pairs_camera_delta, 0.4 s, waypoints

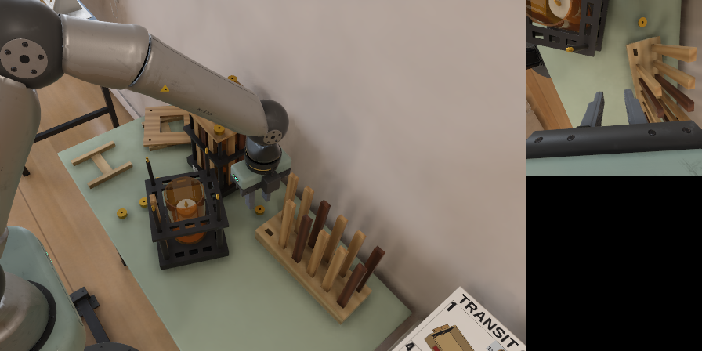R -11 49 849, -7 62 78, 84 -39 38, 30. Base. Camera 985, 6 -62 -78

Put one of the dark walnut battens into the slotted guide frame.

position x=+110 y=+31 z=+22 rotation rx=+0.6 ry=-4.6 rz=-6.4 | base forward=+0 left=+0 turn_left=+0.0
